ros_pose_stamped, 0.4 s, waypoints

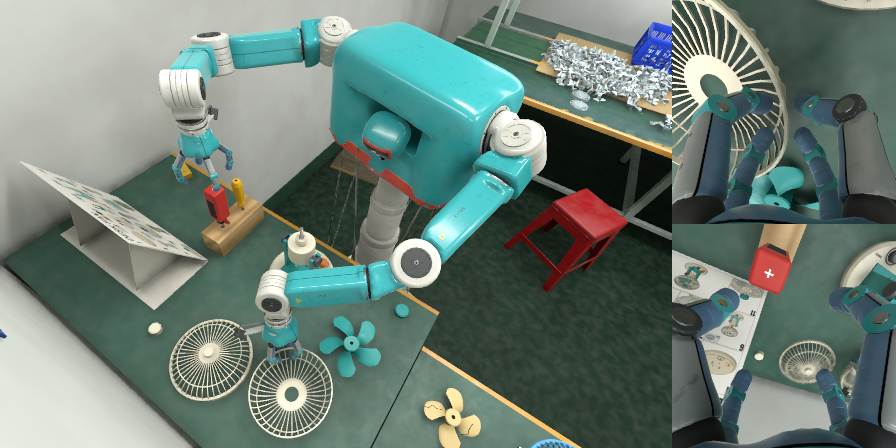R 496 -204 318, 1 0 -100, 14 99 0, 89, tips 0 -51 123, 52 0 123, 0 51 123, -51 0 123. L 565 165 43, 11 23 -97, 34 -92 -18, 28, tips 0 20 123, 21 0 123, 0 -21 123, -21 0 123. Base. Camera 711 416 901, -47 -42 -78, -74 67 8
right_pose: {position: {x: 0.4961, y: -0.2039, z: 0.3182}, orientation: {x: 0.070, y: 0.998, z: 0.000, w: 0.003}}
right_gripper: {position: 0.0892}
right_thumb: {thumb_x: 0.0000, thumb_y: -0.0513, thumb_z: 0.1230}
right_index: {index_x: 0.0516, index_y: 0.0000, index_z: 0.1230}
right_middle: {middle_x: 0.0000, middle_y: 0.0512, middle_z: 0.1228}
right_ring: {ring_x: -0.0513, ring_y: 0.0000, ring_z: 0.1229}
left_pose: {position: {x: 0.5646, y: 0.1653, z: 0.0427}, orientation: {x: -0.978, y: -0.164, z: -0.076, w: 0.107}}
left_gripper: {position: 0.0280}
left_thumb: {thumb_x: 0.0000, thumb_y: 0.0202, thumb_z: 0.1230}
left_index: {index_x: 0.0212, index_y: 0.0000, index_z: 0.1229}
left_middle: {middle_x: 0.0000, middle_y: -0.0212, middle_z: 0.1229}
left_ring: {ring_x: -0.0212, ring_y: 0.0000, ring_z: 0.1229}
base: {forward: 0.0000, left: 0.0000, turn_left: 0.000}

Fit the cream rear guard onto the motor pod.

right_gripper: {position: 0.0898}
right_thumb: {thumb_x: 0.0000, thumb_y: -0.0516, thumb_z: 0.1230}
right_index: {index_x: 0.0521, index_y: 0.0000, index_z: 0.1229}
right_middle: {middle_x: 0.0000, middle_y: 0.0517, middle_z: 0.1226}
right_ring: {ring_x: -0.0522, ring_y: 0.0000, ring_z: 0.1228}
left_pose: {position: {x: 0.5646, y: 0.1654, z: 0.0427}, orientation: {x: -0.978, y: -0.164, z: -0.076, w: 0.107}}
left_gripper: {position: 0.0138}
left_thumb: {thumb_x: 0.0000, thumb_y: 0.0120, thumb_z: 0.1230}
left_index: {index_x: 0.0141, index_y: 0.0000, index_z: 0.1230}
left_middle: {middle_x: 0.0000, middle_y: -0.0141, middle_z: 0.1230}
left_ring: {ring_x: -0.0141, ring_y: 0.0000, ring_z: 0.1230}
base: {forward: -0.0002, left: 0.0000, turn_left: 0.000}
